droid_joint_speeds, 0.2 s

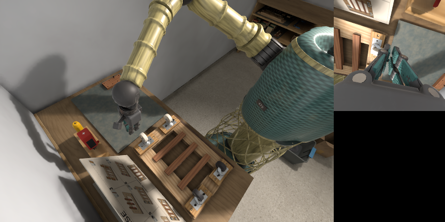R joints 120 25 50 92 -62 -66 26, 807 -94 1032, 1 -1 -100, 42 -91 1, 8. Torso joints 667. Base. Camera 821 259 1652, -25 -52 -81, -94 33 8

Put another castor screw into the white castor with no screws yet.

[-0.06, -0.19, 0.03, -0.03, 0.06, 0.05, 0.18, 1.00, -0.003, 0.000, 0.000, 0.00]
